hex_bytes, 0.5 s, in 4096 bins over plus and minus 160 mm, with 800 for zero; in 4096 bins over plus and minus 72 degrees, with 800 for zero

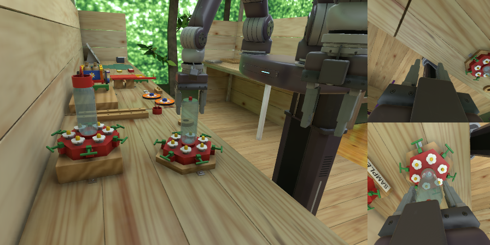R 30 227 698, 0 100 1, 98 0 20, 70. L 259 138 370, 0 100 -1, -72 0 69, 44. Base. Camera 405, 1 37 93, 100 -4 0

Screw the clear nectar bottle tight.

8037FE7FD8078061BD42480080080080080080088E800800800
